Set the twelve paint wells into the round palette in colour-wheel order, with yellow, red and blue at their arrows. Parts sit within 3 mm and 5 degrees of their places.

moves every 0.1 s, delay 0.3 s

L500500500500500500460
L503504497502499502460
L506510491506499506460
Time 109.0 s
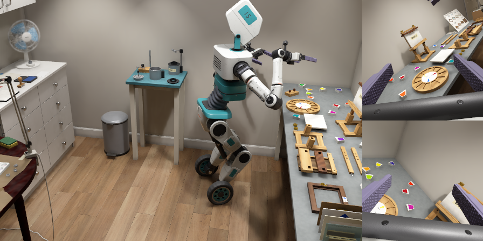C527 R706697852585529544552470420128e640738780 L670732962553507416417524449128e582780999

L511516483511498512500
L516522478515496518460
L517525476518495521465e534464533
L517524477518494522500e547462525
L517522478518492522500e558464512
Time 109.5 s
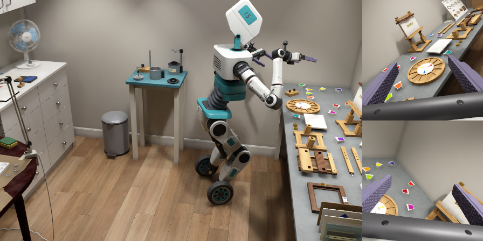C527 R706697852585529544552470420128e640738780 L674737957553524419415519450094e584776999

L517522478518491522500e566467498
L514521481516492518500
L509521487512495512500
L504516494507497507500
L501507498
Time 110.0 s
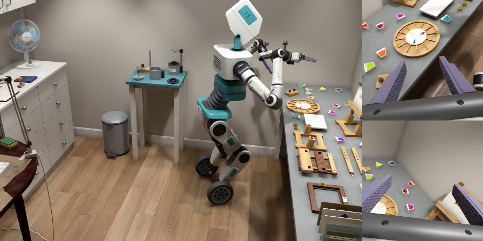C527 R706697852585529544551470420128e640738779 L683750944543568441418502443070e611757999

L500501499
hold
hold
B502500497
B507500488
B515500475
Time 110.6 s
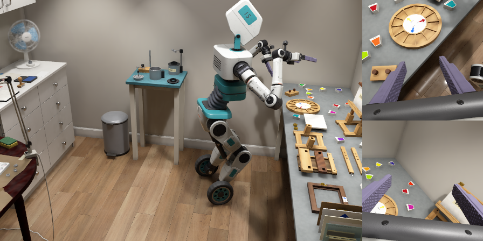C527 R706696852585529544552470420128e640738779 L684755941539577449420500440070e621754999

R501501499 B522499463
L501501499 B529499452
B534498443
L501500499 B539498436
R500500499 L501500499500501500500 B542497430
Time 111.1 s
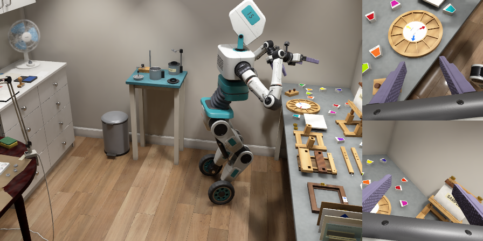C527 R709696842589529536544470416128e637738777 L695755933534577446415500447070e635754999

B544497426
B545497424
B545497424
B544497426
B541497431
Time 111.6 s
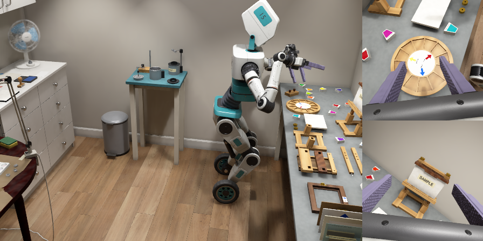C527 R711696813595529512521470407128e626738768 L721755904519577439404500472070e683754999

B537498438
B532498446
B527499455
R500500500 B521499465
L500499501 B513500477
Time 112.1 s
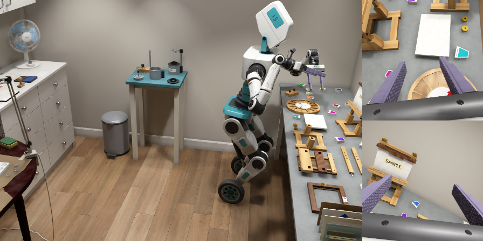C527 R706696783595529487496470405128e612738763 L740755869502577436400500498070e729754971

R500500501 B506500490
R500499502 L500499502500499500500
hold
hold
hold
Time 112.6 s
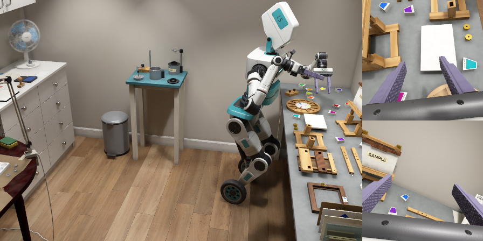C527 R703697773593529478487470405128e605738761 L744755856496577436400500507070e745754955

L504503511501499500500
L509507524501497500500
L515511539502495500500
L520514550503493500500
L522516556504492500500
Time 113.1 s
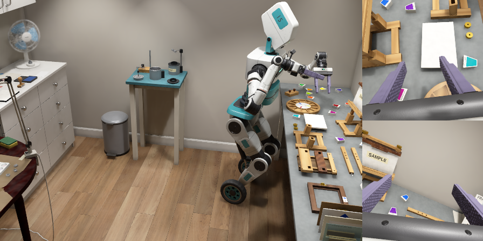C527 R703696774593529478488470405128e605738761 L745756859497577437400500505070e745753957

L522516556504492500500e471489553
L521515556504492501500e468486549
L521515557504492501500e466483544
L522514557505491501500e466487536
L522514557505491501500e469499523
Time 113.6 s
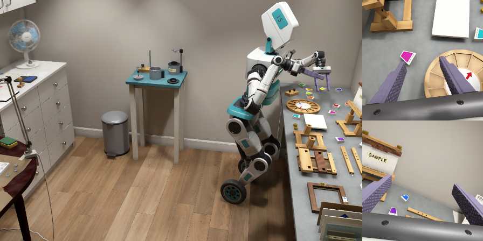C527 R703696774593529479488470405128e606738761 L756764887505581441400500491070e733750984

L522514557505491501500
L522514558504491501500
L523513558504491501500
L522513559505491501500
L522513559505491502500
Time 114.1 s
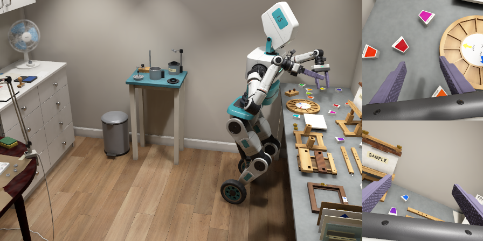C527 R703696774593529479488470405128e606738761 L769771918513585448403500475070e715748999

L522513559505491502500
L522513558504491502500
L521513558504491502500
L521516558504491502500
L520520554504492502500
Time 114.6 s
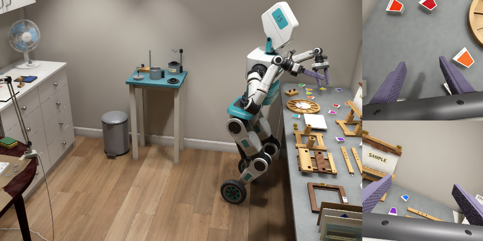C527 R703696774593529478488470405128e605738761 L781777950519588457408500460070e707752999

L514524540503494502500
L508524523502495501500
L503517510
hold
L500501500501500500500
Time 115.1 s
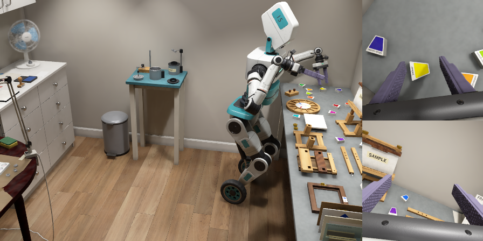C527 R703696774593529478488470405128e605738761 L791786976521591464414499449070e706750999

hold
L501501500
L502508500
L503514500
L502518500500501500500
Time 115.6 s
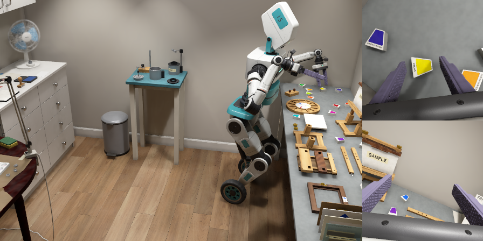C527 R703696774593529478488470405128e605738761 L791789977521591465415500447070e705751999

L501517500500501500460
L500512500500500500460
L500506500500500500460
hold
hold
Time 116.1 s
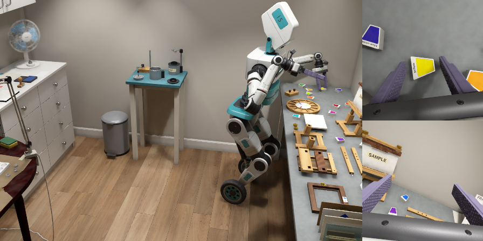C527 R703696774593529478488470405128e605738761 L792797978521591465414500448070e705752999

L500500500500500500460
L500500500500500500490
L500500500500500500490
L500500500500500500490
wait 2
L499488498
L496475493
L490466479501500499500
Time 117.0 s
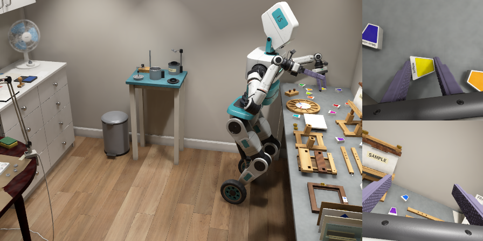C527 R703696774593529478488470405128e605738761 L792798978521591465414500448047e705753999

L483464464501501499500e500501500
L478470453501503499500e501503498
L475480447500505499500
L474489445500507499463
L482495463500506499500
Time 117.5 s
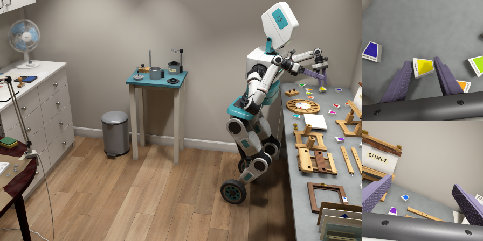C527 R703696774593529478487470406128e605738761 L787783966522592467414503449042e705752999

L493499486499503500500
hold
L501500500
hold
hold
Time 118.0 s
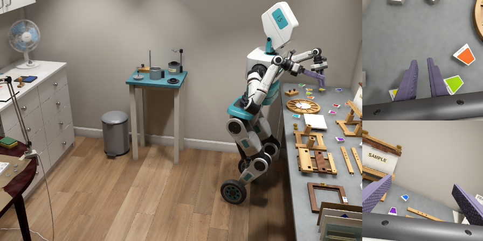C527 R703696774593529478487470406128e605738761 L778779948521592466410504456009e706752999

L501501501500500500540
L503503508498497499540
L507506516496494499540
L512510526494489498540
L517513535492485496540
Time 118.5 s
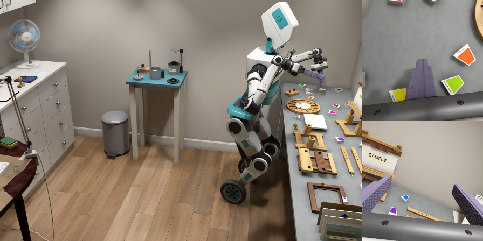C527 R703696774593529478488470405128e605738761 L778779948521591465411504456000e706752999

L518513541491484495531
L518512540491484495500
L514512530494487496500
L509513519497492497500
L505508509499496498500
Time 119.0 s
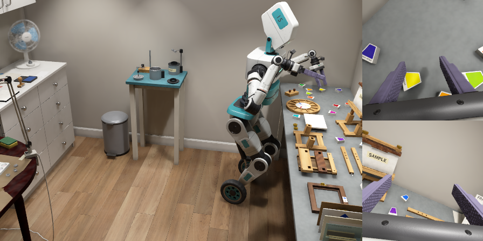C527 R703696774593529478488470405128e605738761 L786784966536584459424501435070e697762999

hold
L500500500
hold
L500501500
L500507500500502500500
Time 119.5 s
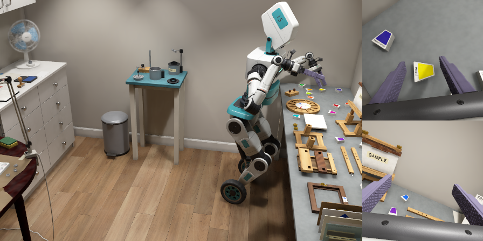C527 R703696774593529478488470405128e605738761 L790789973543580459431500427070e692766998

L500514500500504500500
L499518501500504500500
L499517500500502500460
L500512500500500500460
L500506500500500500460
hold
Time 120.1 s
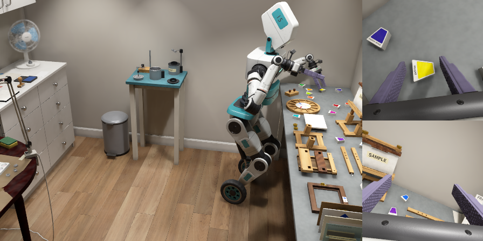C527 R703696774593529478488470405128e605738761 L789794973542580457428500430070e692767998

L500500500500500500460
L500500500500500500490
L500500500500500500490
L500500500500500500490
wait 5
L499489498
L497477494500502500500
L491466481500506500500
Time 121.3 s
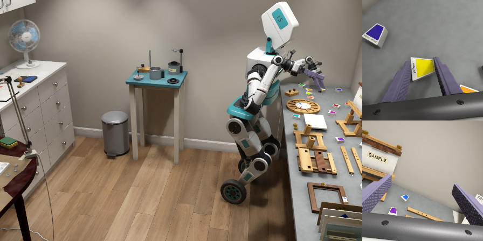C527 R703696774593529478488470405128e605738761 L789797973541580457428500431047e691768997

L485462467500510499500e509494503
L479468456501513499500e508497501
L476479449501516499500
L474487445501518498500
L473491444500519498500
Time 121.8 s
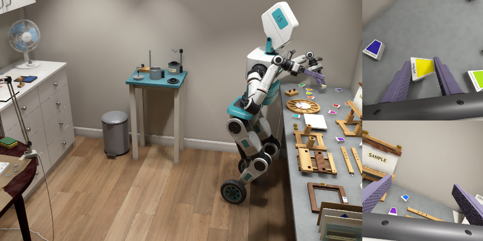C527 R703696774593529478487470405128e605738761 L786784965538580454423501437047e693765999

L473495444500519498500
L473497444500519498500
L473499444500519498500
L473500445499519497500
L473502445499519497500e522496493
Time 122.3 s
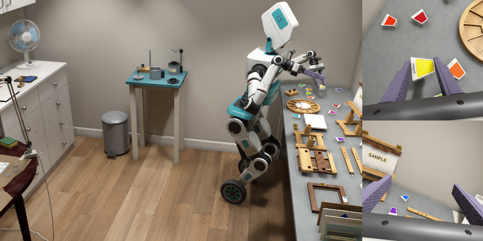C527 R703696774593529478487470406128e605738761 L771777936525581447407506465047e697763999

L474504444499518498500e527496490
L474509445499517498500e528497487
L476513449499516498500e525504482
L482517462498513498500
L489519477498509499500
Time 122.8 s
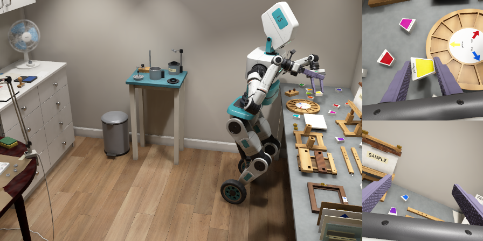C527 R703696774593529478487470406128e605738761 L756778906509580441401510499047e709760997

L495513489499505500500
hold
hold
hold
L499508500500499500500
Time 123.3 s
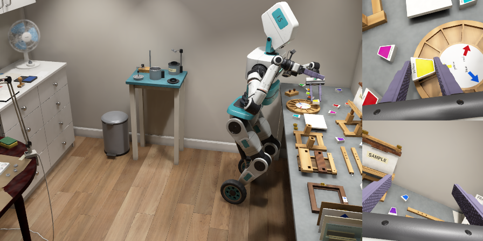C527 R703696774593529478487470406128e605738761 L748786889498580439403513519047e716763990

L499515499
L499515499
L499511500
L498506501
L497502501
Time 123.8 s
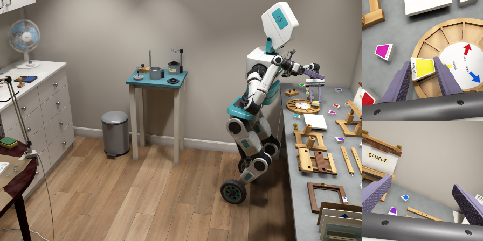C527 R703696774593529478488470405128e605738761 L747789889498580439403512519047e714764990

L498501501501500503500
L500503500501500506500
L501503500501500508500
L501502500501500508500
L501501500501500505500
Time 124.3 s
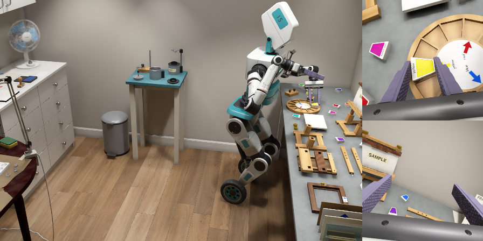C527 R703696774593529478488470405128e605738761 L746792889497580440402511519047e713765990

hold
hold
L499500500500500500523
hold
hold
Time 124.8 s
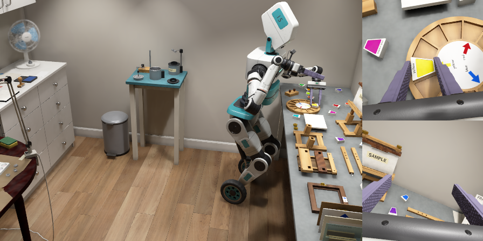C527 R703696774593529478488470405128e605738761 L747794889489580441402500519047e716765988

hold
hold
hold
hold
hold
L500494500
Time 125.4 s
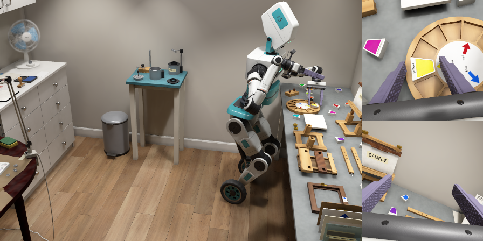C527 R703696774593529478488470405128e605738761 L747794889489580441402500519070e716765988

L501486501500499500500
L507477506500496500500
L516471515500491500500
L527474527500484500500e496487515
L536480536500478500500e487490517
L542487541500474500500e483494516
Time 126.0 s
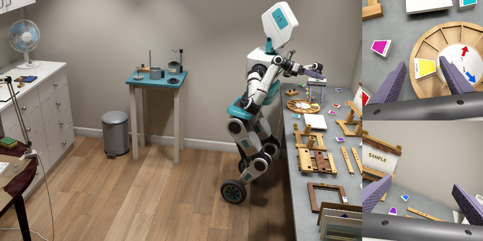C527 R703696774593529478487470405128e605738761 L749786891491580441401500514070e718763988

L544491543500472500500e483498512
L544495545500470500500e484501508
L544497546501470500500e488503504
L544499546501470500500
L545500546501469500500
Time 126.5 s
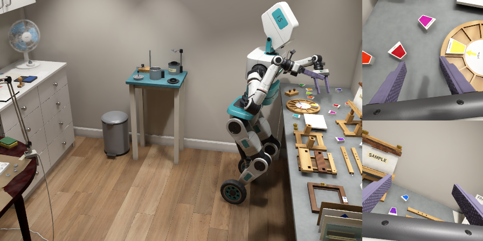C527 R703696774593529478488470405128e605738761 L770777911518580443405500470070e712758996

L544501547501469500500
L543501548500469499500
L543502548500470499500
L542504548501471500500
L541505548501471500500
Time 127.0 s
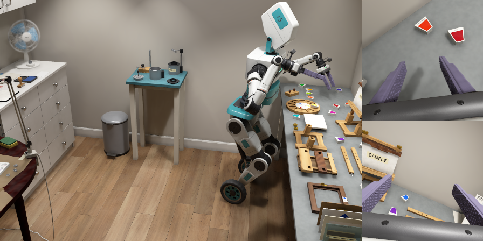C527 R703696774593529478488470405128e605738761 L794777937545581462436499423070e708759998

L541508548501472500500e515495495
L539513547501473500500
L536518544501475499500
L526522532501480499500
L515522518501487499500
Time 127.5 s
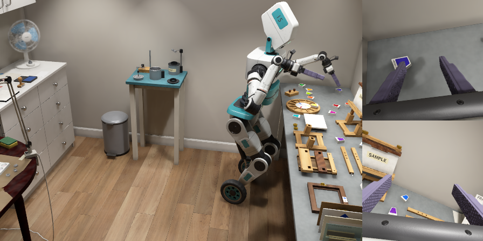C527 R703696774593529478487470405128e605738761 L816779963558581490485499401070e713756997

L506515507500494500500
L501506501500498500500
hold
hold
L501507500
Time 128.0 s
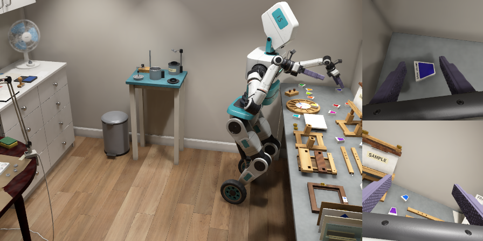C527 R703696774593529478488470405128e605738761 L826789975558581506511499401070e718756994

L501515500
L501519500
L500518500500500500460
L500512499500500499460
L500505499500500499460
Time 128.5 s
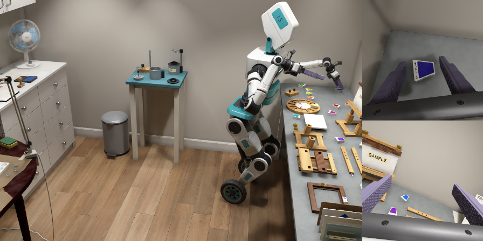C527 R703696774593529478488470405128e605738761 L826793975559581506511500401070e718758993

hold
hold
L500500500500500500460
L500500500500500500490
L500500500500500500490
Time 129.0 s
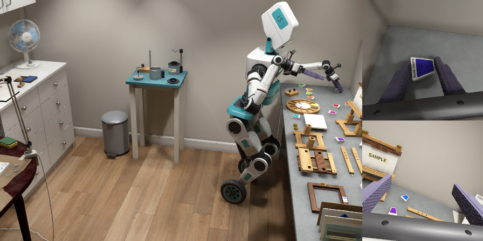C527 R703696774593529478488470405128e605738761 L826797974559580506511500401047e716760992

L500500500500500501490
hold
L500500500500500500500
hold
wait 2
L497489498500503500500
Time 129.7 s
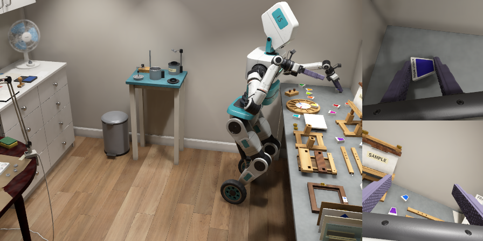C527 R703696774593529478488470405128e605738761 L826797974559581506511500401047e717759992

L494477495500508500500
L486471488501518500500e491491513
L477473481501528500500e485493515
L473478479500533500500e484494513
L473484479500534501500e487496509
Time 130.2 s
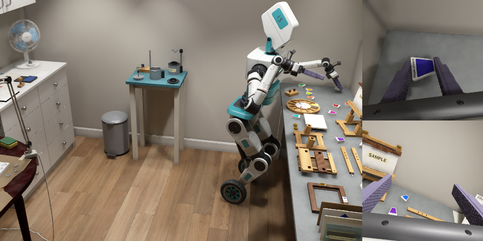C527 R703696774593529478488470405128e605738761 L824791973559580501502500400047e716757994

L473489479501534500500
L473492479501534500500
L472494480500534500500
L472494481500534500500
L472495482500534500500
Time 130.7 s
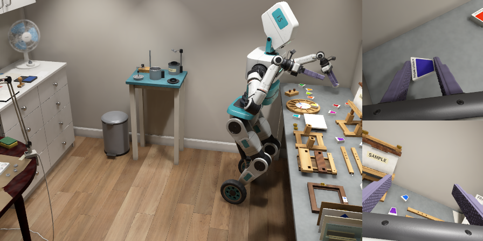C527 R703696774593529478488470405128e605738761 L809781962550581468444502417047e709755999

L472496482501534500500
L472497483500534499500
L472497484500533499500
L472497485500533499500e514488499
L472498486500534500500e516487497
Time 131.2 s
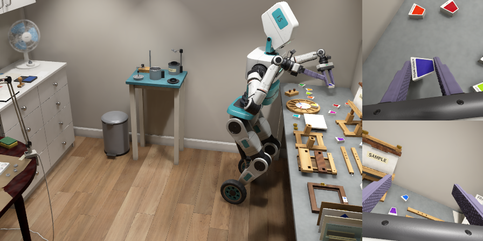C527 R703696774593529478488470405128e605738761 L794778951521581445405503468047e710751999

L472498487500534500500e516478500
L472498487500533499500e515471503
L472499488500533499500e515471501
L473499489499533499500e518482494
L474499490499533499500e519494488
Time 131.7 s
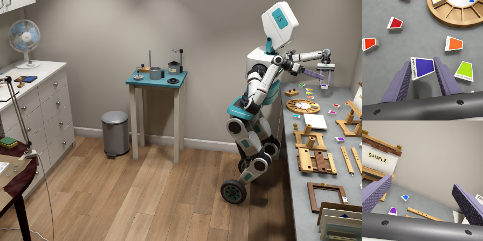C527 R703696774593529478487470406128e605738761 L779777944485581443405504530047e718743999

L474500490499533500500e518500486
L474500490500534500500e519501484
L474499490499534500500e518501484
L475499491499533500500e517494486
L475500491499533500500e517486487
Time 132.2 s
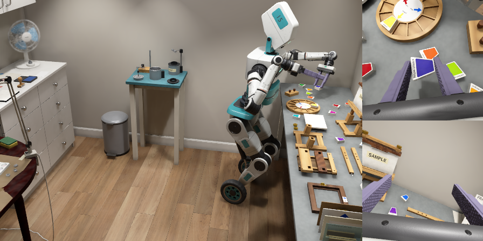C527 R703697774593529478487470406128e605738761 L764777938455580461441506581047e727735998

L476500491499533500500e517482487
L477500492499533500500e517480486
L477500492499533500500e517483483
L478500491499533500500e516485482
L478501491499533501500e516487480
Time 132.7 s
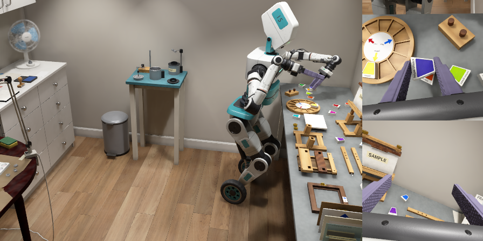C527 R703697774593529478487470406128e605738761 L750777933441580495501507600047e737730990

L479501491500533501500e516488478
L479501490500533501500e517488473
L480501489499533501500e516485472
Re501501500 L480501489499533501500e515481469
L480502489499532501500e514479464
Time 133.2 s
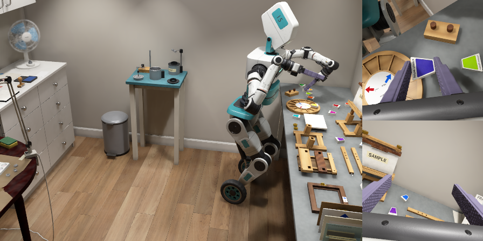C527 R703696774593529478487470406128e605738761 L738777928449580531561508579047e746722979

L480502488500532501500e512474460
L480503487499533501500e510474456
L481502486499533501500e507478453
L481503485500532501500e504480448
L481506485500532501500e501489448
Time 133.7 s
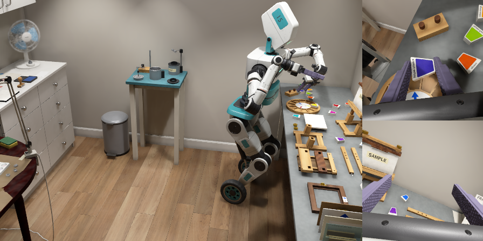C527 R703697774593529478487470406128e606738761 L727778922476580555596510528047e754711960

L481506485500533501500
L482508484500533502500e494503446
L484511484500532501500e489494446
L488512488500525501500e488494457
L494511493500518501500e491501473
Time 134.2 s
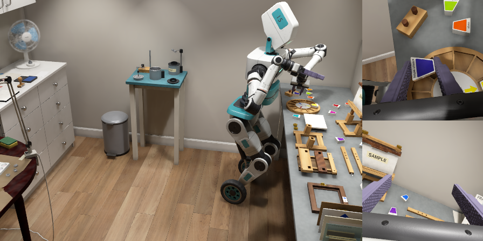C527 R703696774593529478487470406128e606738761 L717781914513580559593511465047e755703931

L498508497500510501500
hold
hold
hold
L500507500
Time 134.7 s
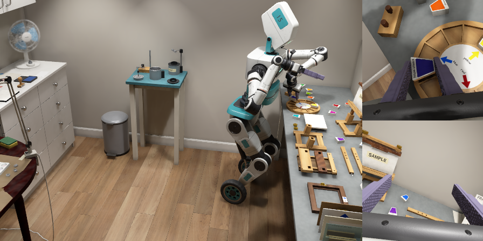C527 R703696774593529478488470405128e606738761 L712786909532580551575512435047e750703911

L500514500
L500515500
L500511500499500500500
L502506499
L503502498
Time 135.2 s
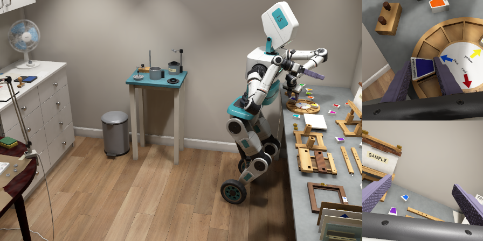C527 R703696774593529478488470405128e606738761 L712790909532580552575512435047e750705911

L502501498498500498500
L500502499496500495500
L499503500495500494500
L499503501495500494500
L500502501497500496500
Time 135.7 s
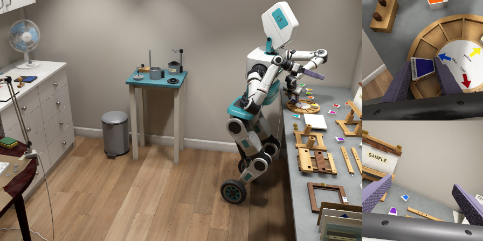C527 R703696774593529478488470405128e606738761 L713793909533580549575509435047e750707910

hold
hold
L500501500500499500523
hold
hold
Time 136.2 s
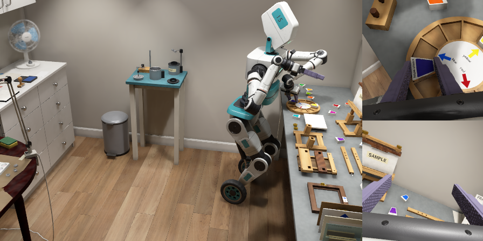C527 R703696774593529478487470405128e606738761 L713794909539580545575500434047e749707907

hold
hold
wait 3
L500493500
L500485500
L500472500
